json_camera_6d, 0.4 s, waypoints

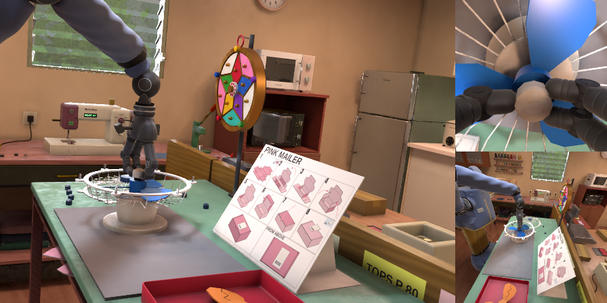R -250 73 1416, -10 98 16, -58 -19 79, 24, tips 0 -24 157, 15 23 159, -15 23 159. Base. Camera 1333, 10 -98 -16
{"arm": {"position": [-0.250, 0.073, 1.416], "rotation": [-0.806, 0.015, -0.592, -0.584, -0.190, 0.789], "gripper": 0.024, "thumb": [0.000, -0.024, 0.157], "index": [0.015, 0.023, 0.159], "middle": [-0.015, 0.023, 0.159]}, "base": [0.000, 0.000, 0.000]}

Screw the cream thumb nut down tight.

{"arm": {"position": [-0.250, 0.075, 1.416], "rotation": [-0.958, -0.055, -0.281, -0.267, -0.178, 0.947], "gripper": 0.008, "thumb": [0.000, -0.010, 0.150], "index": [0.015, 0.010, 0.154], "middle": [-0.015, 0.010, 0.154]}, "base": [0.000, 0.000, 0.000]}
